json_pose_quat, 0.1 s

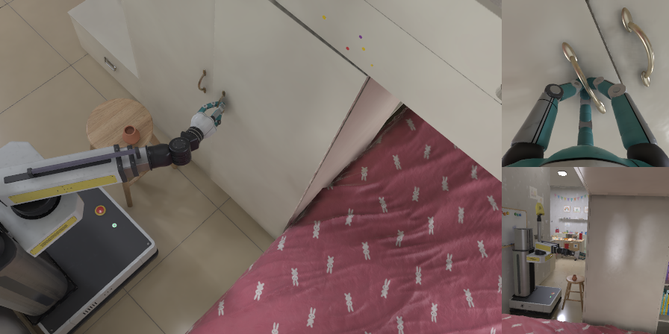R 699 -193 896, 95 22 -21, 7 53 84, 0, tips 0 -6 147, 7 4 147, -6 4 148. Camera 64 -782 2356, 34 22 -91, 69 -72 9
{"arm": {"position": [0.699, -0.193, 0.896], "rotation": [0.506, 0.309, 0.715, 0.371], "gripper": 0.000, "thumb": [0.000, -0.006, 0.147], "index": [0.007, 0.004, 0.147], "middle": [-0.006, 0.004, 0.148]}}

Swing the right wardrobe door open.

{"arm": {"position": [0.679, -0.194, 0.896], "rotation": [0.500, 0.296, 0.720, 0.379], "gripper": 0.023, "thumb": [0.000, 0.019, 0.130], "index": [-0.022, -0.013, 0.122], "middle": [0.024, -0.014, 0.122]}}
